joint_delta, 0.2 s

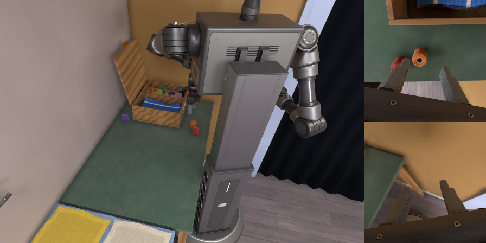R joints -33 14 -3 133 -13 -54 16, 340 -249 188, 68 13 -72, 20 -98 2, 50. L joints 67 11 -118 117 -71 -35 -109, 294 107 134, 0 0 -100, 82 -57 0, 53. Torso joints 941. Base. Camera -757 387 969, 74 -16 -65, -16 -99 6

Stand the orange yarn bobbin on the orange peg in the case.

R500501500501499499502500 L480479480476519483488500
